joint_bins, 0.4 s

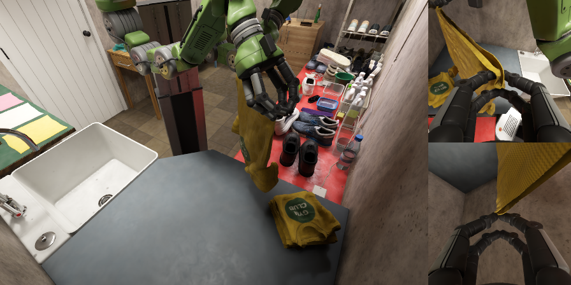R joints -23 57 32 46 136 112 66, 761 52 1375, 68 15 -72, -14 99 7, 0, tips 18 -9 146, 18 7 145, -18 6 144, -18 -5 144. L joints 19 -11 90 70 133 -157 137, 483 117 1349, 35 -74 -58, -81 -54 21, 0, tips 18 8 144, 18 -8 144, -18 -5 143, -18 5 142. Torso joints 831. Base. Camera 1034 -189 1621, -68 24 -69, 37 93 -5

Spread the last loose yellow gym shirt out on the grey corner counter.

128 128 128 128 128 128 128 0 128 128 128 128 128 128 128 128 128 128 128 128 128 128 128 128 128 128 128 0 128 128 128 128 128 128 128 128 128 128 128 128 128 128 128 128
